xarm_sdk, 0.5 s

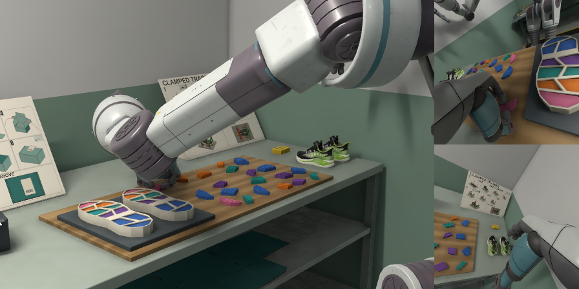R 651 -183 333, 0 0 -100, 100 0 0, 119, tips 21 -14 152, 30 130 154, 6 130 155. L 679 388 18, 0 0 -100, 35 94 0, 7, tips 24 -37 133, 26 -76 135, 8 -54 90. Base. Camera -872 719 539, 92 -30 -24, -31 -95 0
right.set_servo_cartesian([650.8, -183.1, 333.2, 179.9, 0.0, 90.0])
right.set_gripper_position(850)
right.move_thumb(21.3, -13.6, 151.9)
right.move_index(29.9, 129.6, 153.6)
right.move_middle(5.7, 130.2, 154.5)
left.set_servo_cartesian([679.2, 388.2, 17.9, -179.8, 0.0, 159.4])
left.set_gripper_position(52)
left.move_thumb(24.0, -37.2, 132.7)
left.move_index(26.5, -76.1, 134.7)
left.move_middle(8.5, -53.7, 90.4)
base.move(0.0, 0.0, 0.0)

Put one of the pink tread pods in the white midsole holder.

right.set_servo_cartesian([650.7, -183.2, 333.2, 179.9, 0.0, 90.0])
left.set_servo_cartesian([662.9, 404.8, 65.8, -179.9, 0.1, 151.3])
left.set_gripper_position(0)
left.move_thumb(24.3, -43.1, 130.7)
left.move_index(27.3, -69.4, 133.2)
left.move_middle(8.5, -53.7, 82.8)
base.move(0.0, -0.1, 0.0)
